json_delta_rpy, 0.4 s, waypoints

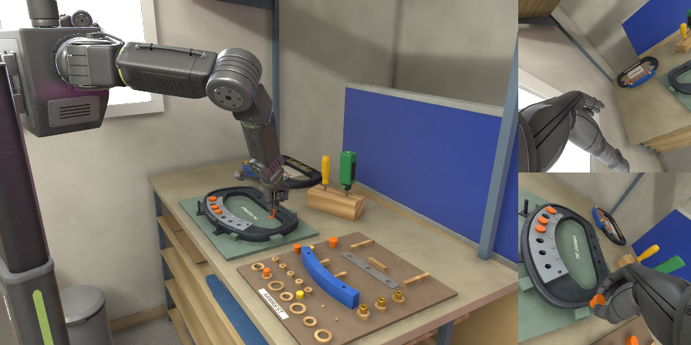R 484 -312 118, 0 1 -100, 86 52 1, 13, tips 13 26 104, 20 52 105, 5 51 105, -8 36 47, -18 35 43. L 383 401 488, 0 0 -100, -100 0 0, 81, tips 13 10 103, 18 -89 104, 3 -90 105, -11 -90 102, -24 -88 86. Base. Camera -247 -1087 609, 62 71 -33, 74 -67 -2

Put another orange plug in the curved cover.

{"right": {"position": {"x": -21.3, "y": 77.5, "z": -6.6}, "rotation": {"roll": -1.3, "pitch": -1.2, "yaw": 29.1}, "grip": 0.01, "thumb": {"thumb_x": 0.2, "thumb_y": 8.4, "thumb_z": -2.2}, "index": {"index_x": -0.7, "index_y": -4.3, "index_z": -1.2}, "middle": {"middle_x": -0.3, "middle_y": -4.4, "middle_z": -1.4}, "ring": {"ring_x": -0.1, "ring_y": -0.7, "ring_z": 0.4}, "little": {"little_x": 0.3, "little_y": 0.0, "little_z": 0.0}}, "left": {"position": {"x": 0.1, "y": 0.2, "z": -0.1}}}
